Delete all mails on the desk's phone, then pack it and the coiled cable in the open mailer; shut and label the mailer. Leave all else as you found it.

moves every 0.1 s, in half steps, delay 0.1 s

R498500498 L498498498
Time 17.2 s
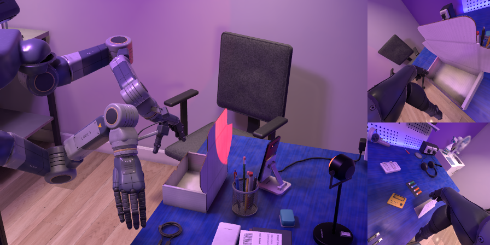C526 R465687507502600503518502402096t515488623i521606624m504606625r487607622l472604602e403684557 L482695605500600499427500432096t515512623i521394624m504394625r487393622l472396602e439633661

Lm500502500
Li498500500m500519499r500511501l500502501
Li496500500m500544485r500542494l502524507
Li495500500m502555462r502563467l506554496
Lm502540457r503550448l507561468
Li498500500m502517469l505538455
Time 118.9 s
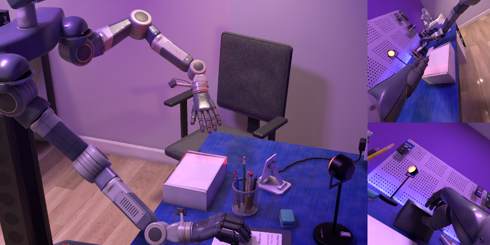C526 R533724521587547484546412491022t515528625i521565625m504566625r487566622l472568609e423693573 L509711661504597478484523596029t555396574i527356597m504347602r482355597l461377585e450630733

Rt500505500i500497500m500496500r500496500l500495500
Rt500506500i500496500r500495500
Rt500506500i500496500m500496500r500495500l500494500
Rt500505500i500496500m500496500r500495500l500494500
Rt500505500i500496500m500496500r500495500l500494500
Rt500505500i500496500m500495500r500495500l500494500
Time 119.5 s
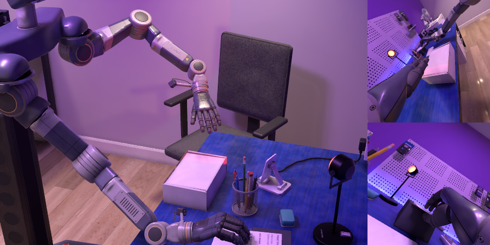C526 R533724521587547484546412491008t515536625i521559625m504559625r487558622l472559610e423693573 L510711661504597478484523596029t555396574i527356597m504347602r482355597l461377585e450630733

Rt500505500i500495500m500495500r500495500l500494500
Rt500505500i500495500m500495500r500495500
Ri500495500m500495500r500496500
Rt500505498i500499499m500500499r500497500
Rt501509496i500497498m500499498r500498499
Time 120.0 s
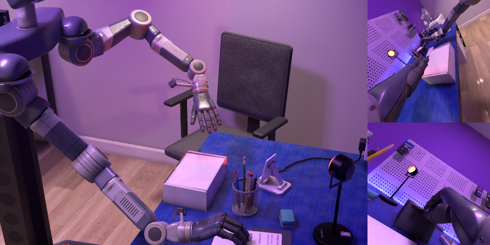C526 R533723521587547484546412491000t515540625i521555626m504555626r487553622l472553610e423693573 L509711661504597478484523596029t555396574i527356597m504347602r482355597l461377585e450630733

Rt501513495i499495497m500498498r501497499
hold
Rm500497499
Rt501510497r500496498
R498492500
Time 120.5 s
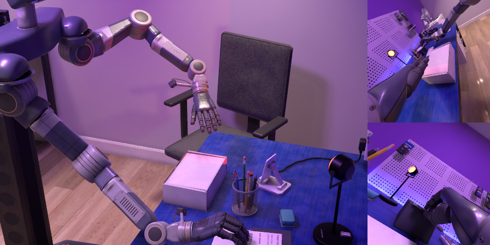C526 R533723521587547484546412491000t515542624i521555625m504555625r487553622l472553610e423693573 L509711661504597478484523596029t555396574i527356597m504347602r482355597l461377585e450630733

R500480500
R502470500
R504462498
R508456498m500497499r501499500
R512452497
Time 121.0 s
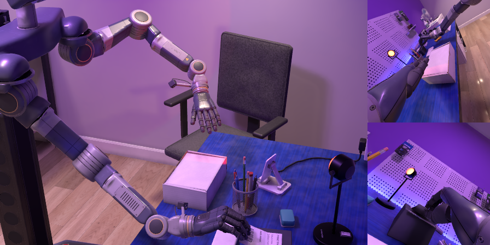C526 R535716521587547484546412491000t515543624i520555625m504555625r488550621l472553610e423693576 L510711661504597478484523596029t555396574i527356597m504347602r482355597l461377585e450630733

R516450495
R518448495i500494498
R516444497
R512438499
R504432500
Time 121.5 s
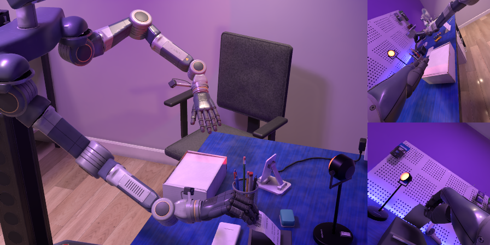C526 R540701520587547484546412491000t515543624i521555625m504555625r488550621l472553610e425691577 L510711661504597478484523596029t555396574i527356597m504347602r482355597l461377585e450630733

R492436502
R475458517
R458484536500502500500
R441494553500504500500
R431494563500504500500
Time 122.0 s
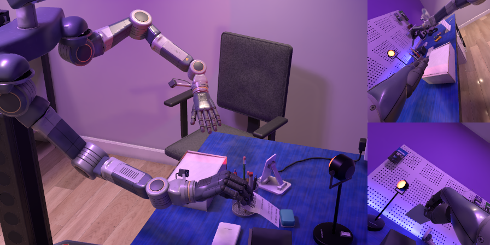C526 R532692527586547482546412490000t515543624i521555625m504555625r488550621l472553610e416698584 L510711661504597478484523596029t555396574i527356597m504347602r482355597l461377585e450630733

R427492567500504500500
R425492569500504500500
R425494569500504500500e405536522
R429494565500504500500e407528514
R441496555500504500500
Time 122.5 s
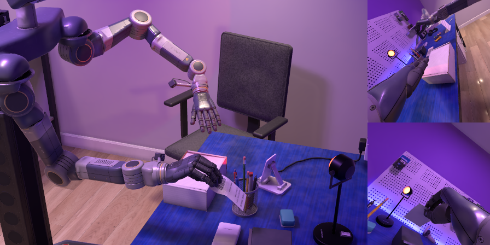C526 R511689548586547478546412489000t515543624i521555625m504555625r488550621l472553610e390709592 L509711661504597478484523596029t555396574i527356597m504347602r482355597l461377585e450630733

R454498546502504500500
R460498542
R464500542500502500500t500508497m501496498
R468502545
R470504549500504500500
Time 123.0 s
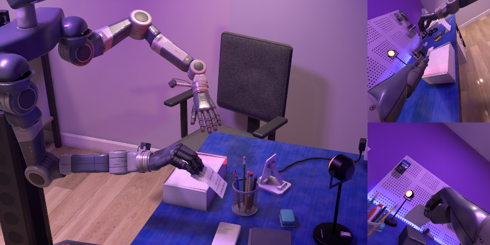C526 R502688559586546477545411488000t515543624i521555625m504555625r488550621l472553610e376710596 L510711661504597478484523596029t555396574i527356597m504347602r482355597l461377585e450630733

R470508553
R471512569500504502500
R472514581
R479514571500504502500
R490512550502504502500e486476547
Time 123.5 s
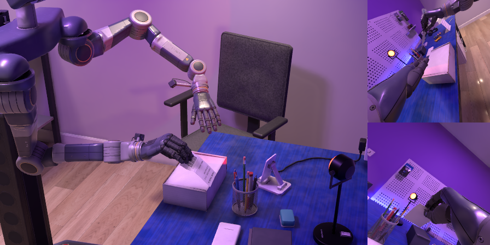C526 R496691578585546474544411486000t515543624i521554625m504554625r488550621l472553610e366705609 L509711661504597478484523596029t555396574i527356597m504347602r482355597l461377585e450630733

R496510538e498470554
R496510536500502502500e499466558
R494510544e497462560
R495514568500502500500e497450568
R498518590500504500500
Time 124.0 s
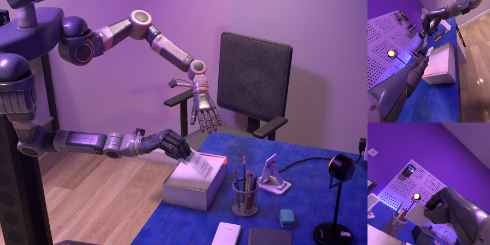C526 R495694591584547472545412485000t515543624i521554625m504554625r488550621l472553610e365695625 L510711661504597478484523596029t555396574i527356597m504347602r482355597l461377585e450630733

R500518598500504500500
R500518592500504500500
R499514572
R498510550500502500500
R499504524
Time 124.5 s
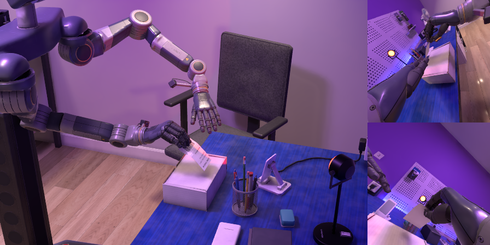C526 R495698614582547469544412483000t515543624i521554625m504554625r488550621l472553610e365682638 L510711661504597478484523596029t555396574i527356597m504347602r482355597l461377585e450630733

R498500506
hold
hold
hold
R498502498
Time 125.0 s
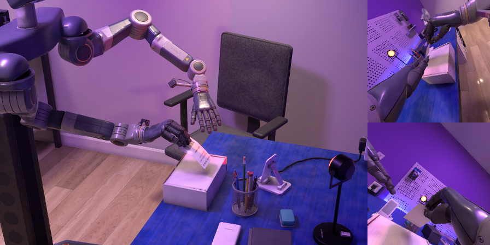C526 R495698614583547469544412484000t515543624i521554625m504554625r488550621l472553610e365682638 L509711661504597478484523596029t555396574i527356597m504347602r482355597l461377585e450630733

R502514496
R506528496
R504538498
R500544500 L498502494
R494546500 L499512476
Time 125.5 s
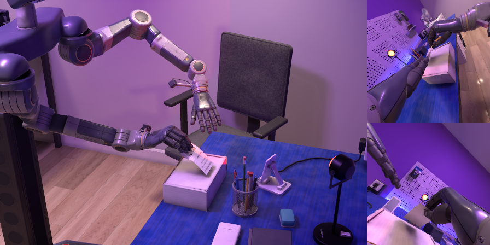C526 R496708614583547469544412484000t515543624i521554625m504554625r488550621l472553610e368685635 L510712660504597478484523596029t555396574i527356597m504347602r482355597l461377585e450630733

R488542501 L500524454
R488536501 L503538434
R492530502 L504546420
R494524500 L498542420
R494516500 L489534427
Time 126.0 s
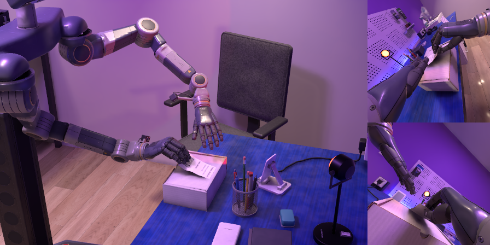C526 R495716614583547469544412484000t515543624i521554625m504554625r488550621l472553610e368689632 L510722643503597478484522596029t555396574i527356597m504347602r482355597l461377585e459637723

L485526441
L484522455
L489528475
L496536492
L498536498
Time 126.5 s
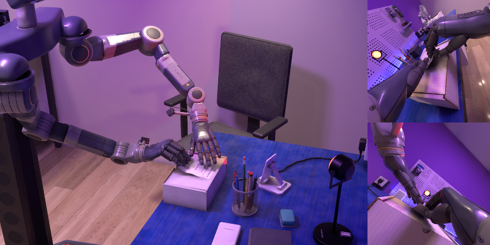C526 R494717615583547469544412484000t515543624i521554625m504554625r488550621l472553610e368689632 L508732633503597478484523596029t555396574i527356597m504347602r482355597l461377585e462644717

L498528498
L498520500
L498518500
L498516498m499502503r500502503
Lr500503504
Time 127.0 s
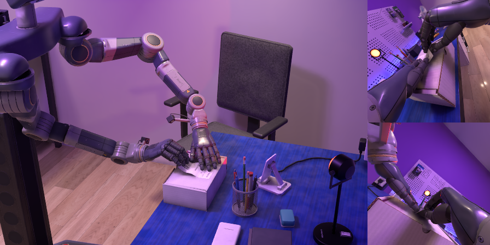C526 R494717615583547469544412484000t515543624i521554625m504554625r488550621l472553610e368689632 L508735633504597475484526595032t555396574i527354594m505343597r482352594l461377585e461649717

Lr500503504
Li499503504m499505506r500503503
L496508500i499504504m499506507
Re497512488 Lt501500500i499504505m499506508r500503504
Re493526474 Li500505505m499507508r500505506
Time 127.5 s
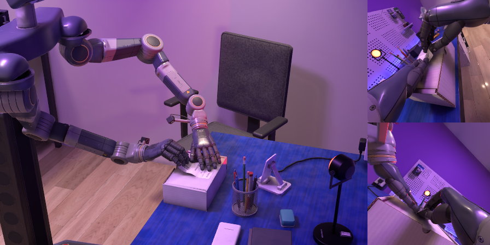C526 R494717614583547469544412484000t515543624i521554625m504555625r488550621l472553610e367690631 L508735633505597474484526595032t555396574i527354594m505343598r482353595l461377585e461650718

Re491530468 Li500506506m499507508r500506506
Re494530466 Lt502501500i500506506r500504504
Re496530464 Li500505506m499508509r500506506
Re498528462 Lt501501500i500505506m499508509
Re500526462 Lm499509510
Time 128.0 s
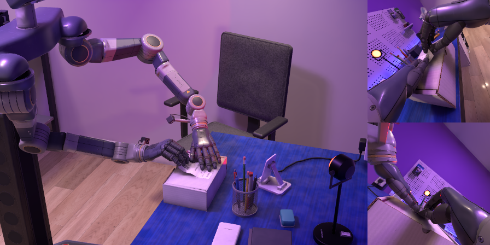C526 R494717614582547469544412484000t515543624i521554625m504555625r488550621l472553610e365698621 L508734632505596474484527595031t556396574i526356596m505345600r482355596l461377585e461650718

Re502526462 Li500505506r500506506
Re504526460 Lm499509510r500506506
R500498500e506524458 Lt498499500m498510510r500506507
R500498500500500498500e508522458 Lt499499500
Re510520458 Lm499510510
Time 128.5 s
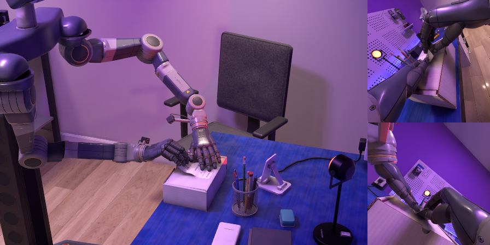C526 R494717614583547469544412484000t515543624i521554625m504555625r488550621l472553610e367705610 L508734632505596473485527595030t555396574i526357597m504346601r482356598l461377585e461650718

Re510518458 Lr501505505
Re512516461
Re514514461
Re514512463 Li501504504m499510510r501504505
R498498500e514510467
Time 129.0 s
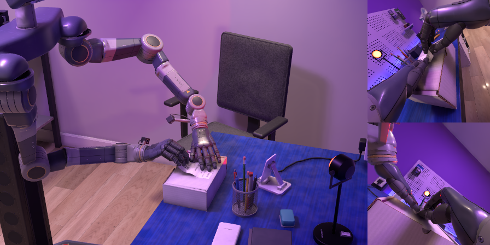C526 R494717614583547469544412484000t515543624i521554625m504555625r488550621l472553610e370709599 L508734632505596473484527595029t556396574i526357597m504346601r482356598l461377585e461650718

Re515508469
Re515508471 Lm499510511
Re513506475 Lr500504504
Re513504479 Lr500503503
Re513504479
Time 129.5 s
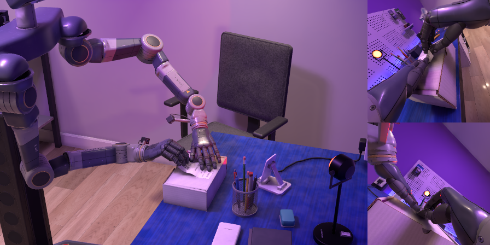C526 R494717614583547469544412484000t515543624i521554625m504555625r488550621l472553610e374711592 L508734632505596473484527595029t556396574i527357597m505346601r482355598l461377585e460650718

Re513504481 Lm498509510r501504504
Re513502483
Re513500483 Li501504504m498509510
R498498500t501504499i500497499m500498499 Lm498510510r500504504
R498496500t500499500i500499500m500499500 Lm498511511
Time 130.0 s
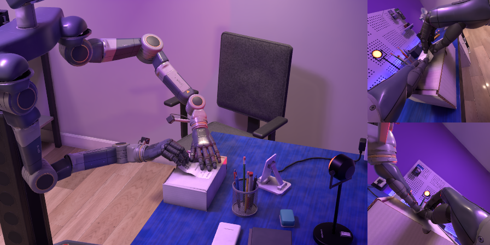C526 R494717614583547469544412484000t515543624i521554625m504555625r488550621l472553610e377711587 L508734632505596473484527595029t556396574i527357597m504346601r483356598l461377585e460650718

R498494500t500498500i500502500m500502500r500502500l500502500 Lm498511510
R498492500t500498500i500503500m500503500r500503500l500503500 Lm498509509
R494492502t500497500i500505500m500505500r500505500l500505500 Lm498511510
R488494503t500493499i500507500m500506500r500509500l500508500
R480494507t500493499i500504500m500504500r500509500l500508500 Lm498512511
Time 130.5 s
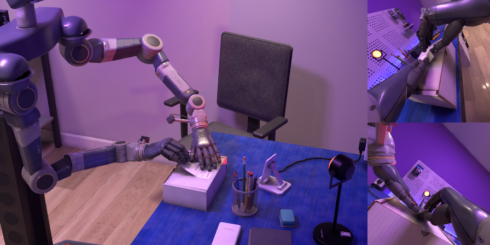C526 R494716614583547469544412483010t516534625i521559625m504559625r488556621l472558610e377712587 L508734632505596473485527595029t556396574i527357597m505346601r483356598l461377585e460650718

R471494511t499495498l500506500 Lm498512511
R457496514 L500514502m497511511
R443498515r499501501 L506512498i498503504m495510510r499503504
R438514507t499502499 L510510494m494510510r498503504
R448542494t500502500 L512510495i498502502m494511511r498502503
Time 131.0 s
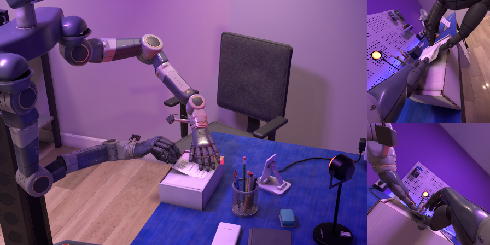C526 R480718617583546469543411484017t515530623i521561625m504561625r487562622l472564610e373712581 L508734632505596473486527595028t556396574i528358599m506348602r484356599l461377585e461650717

R467560486t500502501 L512512495r498502502
R487564479 Li498501501r498502502
R501552482 L496512500m495511511r498503503
R507536484i500499500 L484510505i498501501r498502502
R511530486i500493499 L469508511i500500501m499510510
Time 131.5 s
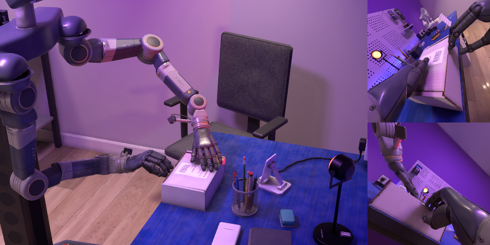C526 R477729615584544469541410484020t515532624i521572627m504561625r487562622l472564610e371712578 L507733631505596474484526595028t556396574i525358599m498347602r480357599l461377585e461650717

Ri500489498 L461510514m500510510r501501501
Ri499484497 L453510514i501500499
Ri499480496 L447510514m503510510r502501500
Ri499478495 L445510516i501500499m505510510r502501500
Ri499475494 L443510517i502499498m506509509r502500500
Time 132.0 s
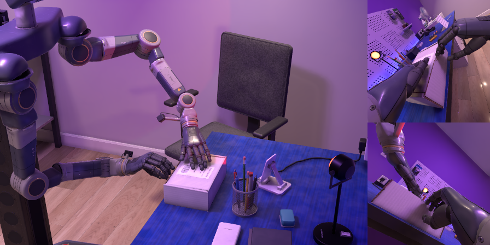C526 R478729614584544469541410484022t515531624i522574627m504561625r487562622l472564610e372712579 L497733635505597475483526595028t556396574i525358599m496348603r482357599l461377585e457647724

R506518492502500508500i499473493 L445512518m507509509
R506518492i498471492 L451512516i502498497m508509509r501499500
R506518492500500508500i498470491 L465498514i502498497m508509509
R506520492i498468490 L483474513i502498496m508509509r500499499
R496512492i499467489 L497450526i500497496m508508508
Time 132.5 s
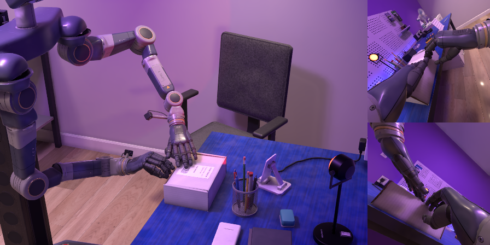C526 R478729615584544470541410484020t515531624i519572627m504561625r487562622l472564610e372712579 L487730640504597476484524596024t556396574i528359600m506355610r483355598l461377585e453643730

R478496495i500466488 L504436550m504500500
R472466491i501466487 L505434566m499493493
R482424491i503495498 L503434574m496491492
R492402492i501517507 L501442568m496494494
R496398490i501519508 L502458554m498498497
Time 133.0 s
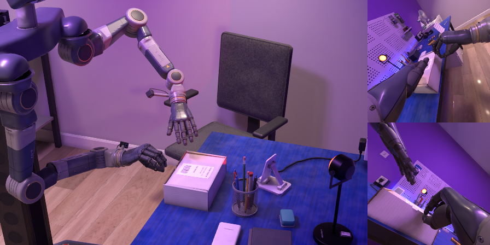C526 R475715613583547469544412483009t515531624i520548620m504561625r487562622l472564610e369712573 L488715656504597478484523596028t556396574i527358599m505347602r483355597l461377585e442627739

R499410488i501514505 L503474532
R498432490 L501490512m500501500
R498458492 Lm500501500
R498482496i500501500 Lm500496495
hold
